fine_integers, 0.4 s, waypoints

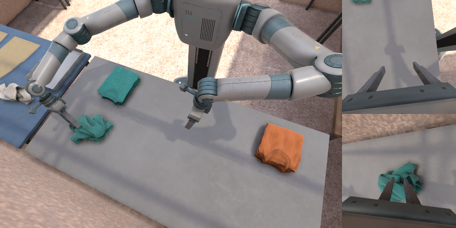R 766 -469 98, 22 46 -86, -1 -88 -47, 34. L 535 116 212, 0 -17 -99, -100 1 0, 101. Base. Camera 855 193 979, -35 -21 -91, -39 92 -6
76579,-46880,9760,-26370,828,-2914,3363,53462,11632,21230,21240,-21428,1783,10063,0,0,0

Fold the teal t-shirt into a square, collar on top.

77580,-45227,6706,-26360,824,-2875,3363,53474,11622,21220,21249,-21440,1766,10063,-12,8,-2
